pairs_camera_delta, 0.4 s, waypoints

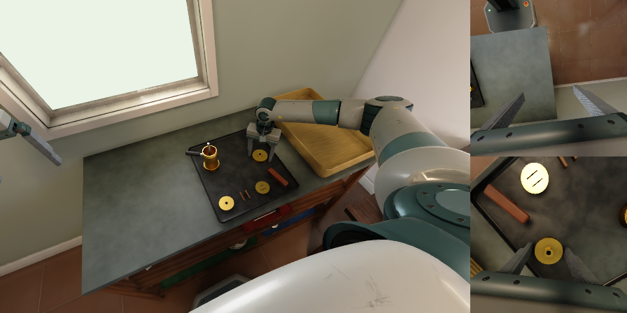R 113 -4 908, 0 62 79, -94 -26 21, 84. L -557 34 534, 0 62 78, -90 34 -27, 128. Base. Head -26 52. Camera 729, 0 -62 -79

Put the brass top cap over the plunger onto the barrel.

R: position x=-3 y=-13 z=-18 rotation rx=-0.2 ry=-2.8 rz=-3.5 grip=-25 | L: position x=+0 y=+0 z=+0 rotation rx=-0.1 ry=+0.0 rz=+0.0 | base forward=+0 left=+0 turn_left=+0.0
